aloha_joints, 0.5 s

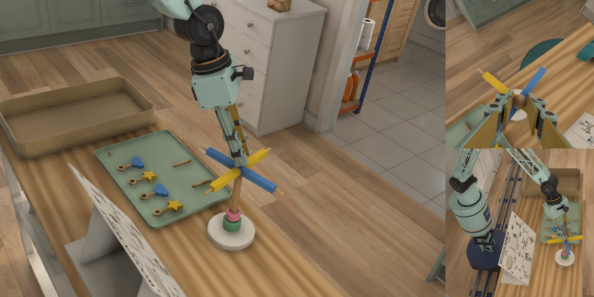R joints 21 31 106 -22 24 -138, 800 -353 285, 26 -26 -93, -70 -71 0, 28. Torso joints 155. Camera 195 -1041 946, 51 64 -58, 82 -57 9
[0.370, 0.550, 1.845, -0.377, 0.419, -2.410, 0.16, 0.155]

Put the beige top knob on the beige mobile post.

[0.370, 0.558, 1.852, -0.388, 0.406, -2.397, 0.12, 0.155]
